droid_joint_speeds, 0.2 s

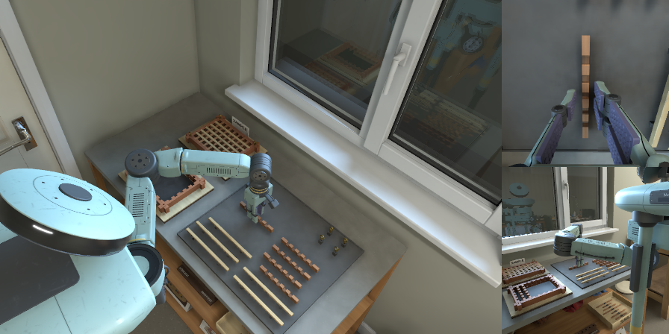R joints -68 101 88 107 79 89 43, 695 116 41, 0 0 -100, -99 -14 0, 27. Torso joints 619. Base. Camera 141 -542 1250, 41 52 -75, 81 -58 4

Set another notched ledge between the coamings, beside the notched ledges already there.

[0.00, -0.01, 0.01, 0.00, 0.01, -0.01, 0.00, 0.78, 0.000, 0.000, 0.000, 0.00]
